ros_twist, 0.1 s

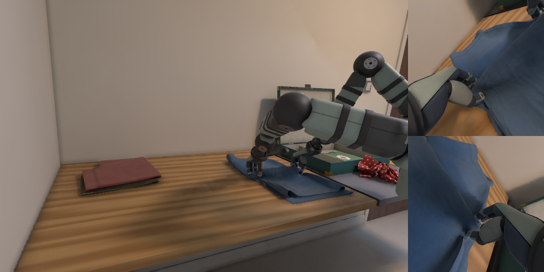R 467 -165 795, -3 2 -100, 96 -29 -4, 14, tips 13 26 104, 17 52 105, 4 53 105, -10 48 102. L 562 30 796, -8 -15 -99, -84 54 -1, 10, tips 14 -31 103, 18 -52 104, 3 -56 104, -10 -52 102. Base. Camera 133 871 1156, 64 -74 -22, -75 -66 5

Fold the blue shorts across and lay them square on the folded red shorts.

right_twist: {linear: {x: 0.000, y: 0.000, z: 0.000}, angular: {x: 0.00, y: 0.00, z: 0.00}}
right_gripper: {position: 0.017}
right_thumb: {thumb_x: -0.010, thumb_y: -0.015, thumb_z: -0.001}
right_index: {index_x: 0.000, index_y: 0.000, index_z: 0.000}
right_middle: {middle_x: 0.000, middle_y: 0.000, middle_z: 0.000}
right_ring: {ring_x: 0.000, ring_y: 0.000, ring_z: 0.000}
left_twist: {linear: {x: 0.000, y: 0.000, z: 0.000}, angular: {x: 0.00, y: 0.00, z: 0.00}}
left_gripper: {position: 0.014}
left_thumb: {thumb_x: 0.000, thumb_y: 0.000, thumb_z: 0.000}
left_index: {index_x: 0.000, index_y: 0.000, index_z: 0.000}
left_middle: {middle_x: 0.000, middle_y: 0.000, middle_z: 0.000}
left_ring: {ring_x: 0.000, ring_y: 0.000, ring_z: 0.000}
cmd_vel: {linear: {x: 0.000, y: 0.000}, angular: {z: 0.00}}
